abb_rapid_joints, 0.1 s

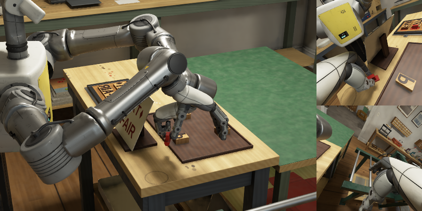R joints 61 92 -30 103 -93 82 -150, 559 -389 267, 0 0 -100, 100 0 0, 104, tips 9 -10 133, 25 112 135, 7 113 135, -11 113 131. L joints 104 14 -86 75 136 -105 -110, 516 -65 86, 5 20 -98, 97 -24 -1, 0, tips 17 -39 134, 17 -61 135, 7 -48 71, -11 -45 63. Torso joints 636. Base. Camera 355 -1580 928, 8 90 -44, 100 -9 0
T_ROB_R: MoveAbsJ [61.0,91.5,-30.3,103.2,-92.8,82.1,-150.1], vmax, fine, tool0;
T_ROB_R: g_MoveTo 103.7;
T_ROB_R: Set_thumb [8.8,-10.0,133.1];
T_ROB_R: Set_index [24.9,112.2,134.9];
T_ROB_R: Set_middle [6.5,112.7,135.3];
T_ROB_R: Set_ring [-11.4,113.1,131.3];
T_ROB_L: MoveAbsJ [104.3,14.3,-86.3,75.4,136.0,-104.6,-109.7], vmax, fine, tool0;
T_ROB_L: g_MoveTo 0.0;
T_ROB_L: Set_thumb [16.6,-38.7,133.9];
T_ROB_L: Set_index [17.3,-61.3,135.4];
T_ROB_L: Set_middle [7.2,-47.8,71.4];
T_ROB_L: Set_ring [-10.8,-45.0,62.7];
Set_torso [636.4];
Set_base [0.0,0.0,0.0];

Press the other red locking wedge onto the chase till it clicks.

T_ROB_R: MoveAbsJ [61.1,91.5,-30.3,103.2,-92.9,82.3,-150.0], vmax, fine, tool0;
T_ROB_L: MoveAbsJ [102.1,17.1,-87.5,65.1,137.3,-105.8,-106.9], vmax, fine, tool0;
T_ROB_L: Set_thumb [18.3,-54.4,128.5];
T_ROB_L: Set_index [20.4,-46.0,129.5];
T_ROB_L: Set_middle [7.2,-47.8,68.4];
T_ROB_L: Set_ring [-10.8,-45.8,60.6];
